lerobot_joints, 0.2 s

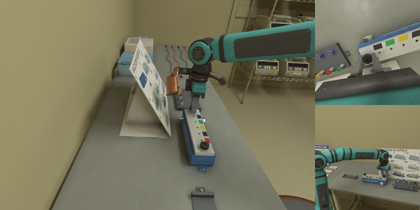R joints 52 1 107 0 72 -32, 424 -470 80, 0 0 -100, 35 94 0, 25. Base. Camera 745 104 468, -24 -82 -52, -97 25 6
{"j1.pos": 52.4, "j2.pos": 1.2, "j3.pos": 107.0, "j4.pos": 0.3, "j5.pos": 71.8, "j6.pos": -32.0, "grip.pos": 23, "forward.pos": 0.0, "left.pos": 0.0, "turn_left.pos": 0.0}

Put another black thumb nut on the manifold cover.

{"j1.pos": 52.4, "j2.pos": 1.2, "j3.pos": 107.2, "j4.pos": 0.3, "j5.pos": 71.5, "j6.pos": 3.6, "grip.pos": 0, "forward.pos": 0.0, "left.pos": 0.2, "turn_left.pos": 0.0}
